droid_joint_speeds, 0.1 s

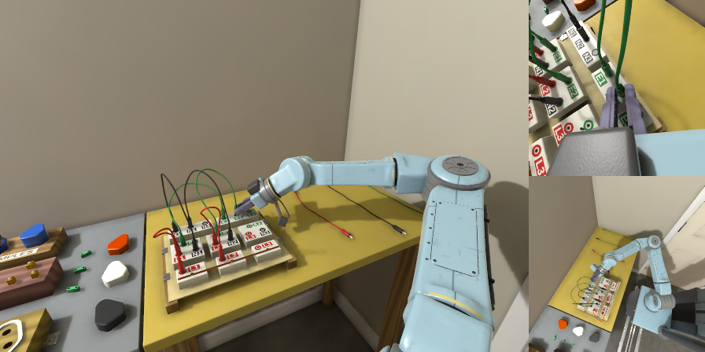R joints 64 72 93 115 -58 36 -37, 564 46 67, 35 76 -55, 91 -42 0, 10. Torso joints 350. Camera 0 198 426, 84 -35 -41, -39 -92 -4

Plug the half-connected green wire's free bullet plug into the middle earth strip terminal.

[-0.02, 0.01, -0.02, -0.02, 0.00, 0.00, -0.01, 1.00, -0.001]
